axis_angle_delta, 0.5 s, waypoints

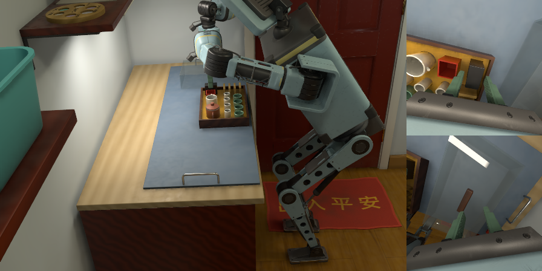R 450 -337 155, 0 0 -100, 63 -77 0, 42. L 448 -104 88, -1 0 -100, 1 -100 0, 46. Base. Camera 359 1755 931, 7 -85 -52, -100 -3 -7

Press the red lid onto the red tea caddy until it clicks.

right position: 0.0 0.0 0.0
left position: 0.0 0.0 6.6
base: 0.0 0.0 0.0
